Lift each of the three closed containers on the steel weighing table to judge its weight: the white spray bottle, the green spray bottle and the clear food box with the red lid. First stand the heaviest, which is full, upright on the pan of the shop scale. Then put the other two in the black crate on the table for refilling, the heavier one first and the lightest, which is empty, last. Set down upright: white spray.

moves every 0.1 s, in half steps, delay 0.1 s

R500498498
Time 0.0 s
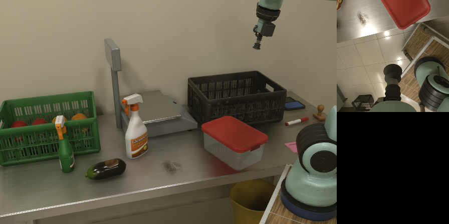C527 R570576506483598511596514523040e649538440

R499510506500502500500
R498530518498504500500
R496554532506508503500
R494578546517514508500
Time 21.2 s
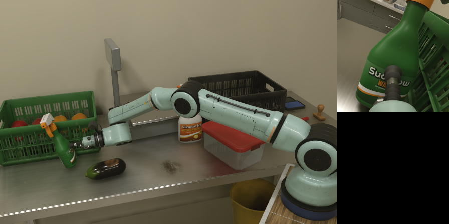C527 R404673520404509475475443578000e518614497

R536492505e510470503
R544492506
R554494507
R559496508
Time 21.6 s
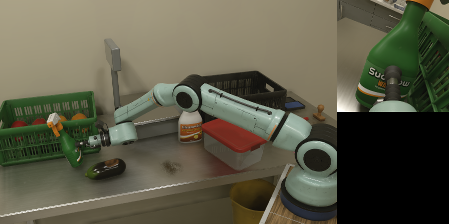C527 R412672522404509475475443578000e521607499

R563496510
R563496510
R559498510500504502500
R555500509500510502500
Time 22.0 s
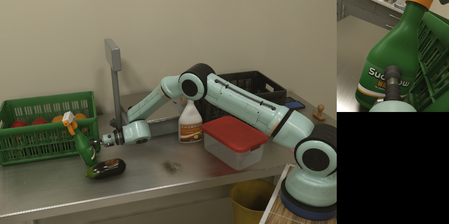C527 R426673524403508476475443578000e526599502

R551502511500512500500
R547502510500514500500
R543504510500514502500
R539506509500512502500
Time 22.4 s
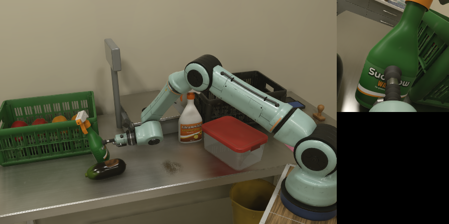C527 R437674527401509486483443580000e531594505

R533508508500510502500e506492503
R529508508500510502500e504496503
R526508503500508502500
R524510503
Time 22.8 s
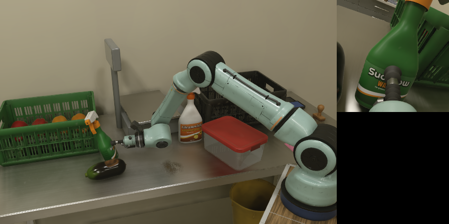C527 R444676529401508494490443582000e532592506

R518512500500502500500
R514512500
R510512497
R508510497
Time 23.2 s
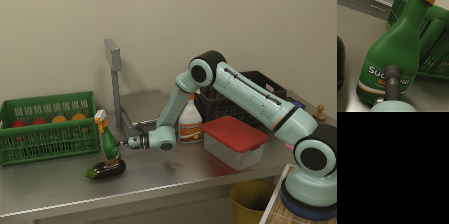C527 R448678530400507496492443582000e533593507

hold
hold
hold
R504504497
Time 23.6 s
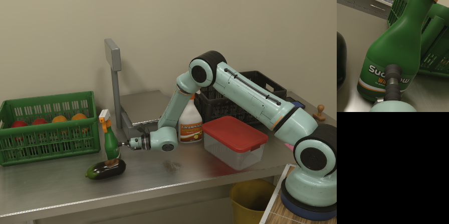C527 R448679530400507496492443582000e533593508

R508502497
R508500497
R508498497
hold
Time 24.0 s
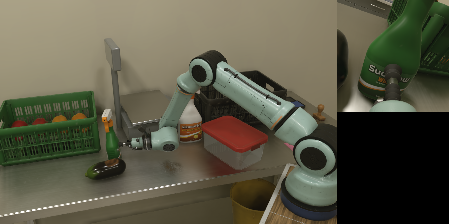C527 R450679530400507495492443582000e534593508

hold
hold
R500500498500500498530
hold
hold
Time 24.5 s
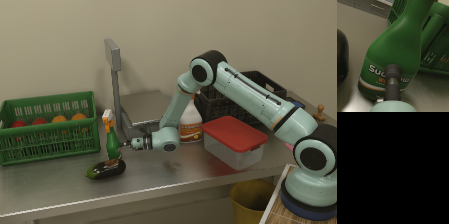C527 R450679530400508495492443582000e534593508

hold
hold
hold
R507490495500500498500
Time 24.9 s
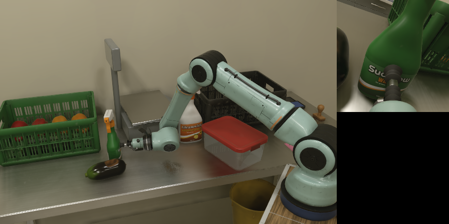C527 R450679530400508495492443582040e534593508

R515482492501500496500
R520466485501500492500
R521446477500500484500
R520422472499500474500
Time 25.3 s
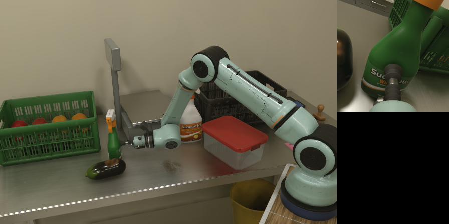C527 R453674528401513495489443582040e537582504

R518400474501500464500
R519386476500500456500
R524380487498500451500
R530382502501502450500e551410404
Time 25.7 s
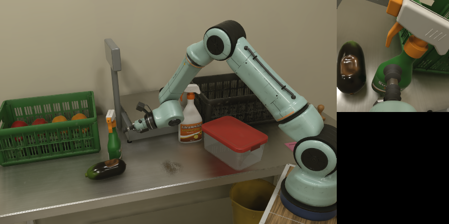C527 R457653523409541495473450582040e549557487

R536388519502502452500e533436404
R542394530502502452500e518458414
R555400542501502448500e507474430
R566408551501504446500e498488453
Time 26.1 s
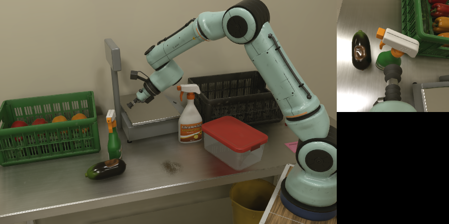C527 R466629528429570496457461582040e554546469

R575418558501504446500
R583430561501502448500
R590444566501502450500
R596458567502502454500
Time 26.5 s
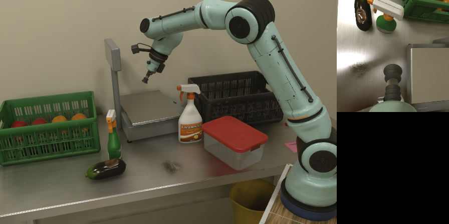C527 R483612541461592498448479583040e553546467

R602474568502502458500
R604488568501502462500
R604500566501500466500
R599512560499500474500
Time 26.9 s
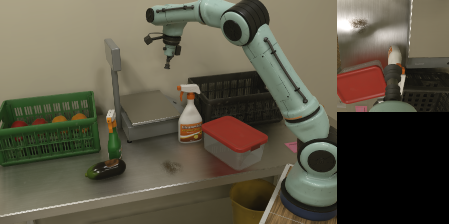C527 R504607556490599500445494583040e551550474

R582524547500500486500
R562530533501500494500
R536530517
R519522507
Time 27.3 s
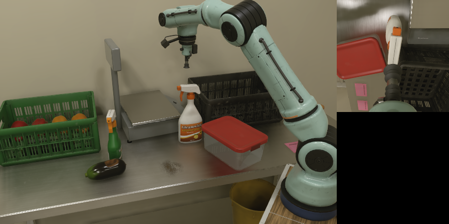C527 R520613566499600500445500583040e552551479

hold
R503500496
hold
hold
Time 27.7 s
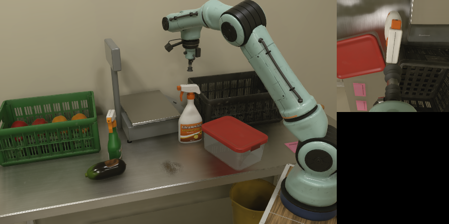C527 R522615567500600500445500583040e552551479

R502498498
R502498498500500500460
R500510498
R500524498
R500540500
R500548500
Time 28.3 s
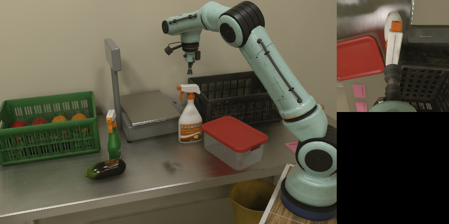C527 R521621567500600500445500583000e551552480

R502546498500500498500
R503538496
R503526496
R500518498
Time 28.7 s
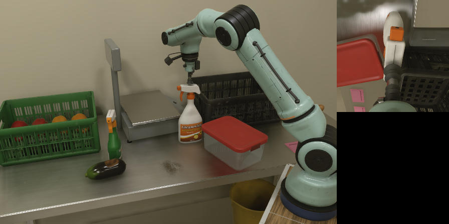C527 R522630567501600500445501583000e548554481

R500508498
hold
hold
R500484498
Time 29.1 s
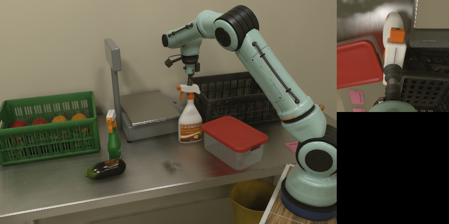C527 R521631567500600500445500583000e548555482

R500464498
R499432496e510488485
R493404489
R483394480502498500500
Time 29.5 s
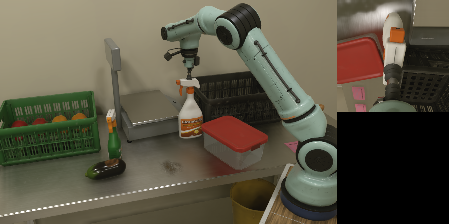C527 R520618566501600500445501583000e550552479

R473398474502496500500
R460404481502494502500
R448410495502494502500
R439426522502496502500
